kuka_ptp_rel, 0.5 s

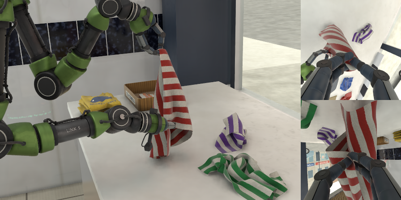R joints -14 -20 109 -27 -18 -77, 513 -57 177, 62 68 -39, -74 67 0, 0, tips 0 -6 146, 12 5 148, -12 5 147. L joints -34 14 132 -36 -87 -155, 532 37 409, 44 0 -90, 89 14 43, 0, tips 0 7 145, 12 -3 147, -12 -3 147. Torso joints 751. Base. Camera 97 -1167 644, 30 90 -30, 94 -33 -5

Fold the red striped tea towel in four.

R: PTP_REL {A1 -0.40, A2 -0.17, A3 6.41, A4 4.12, A5 -11.33, A6 -9.04}
L: PTP_REL {A1 0.58, A2 -1.78, A3 0.63, A4 0.45, A5 1.13, A6 0.41}
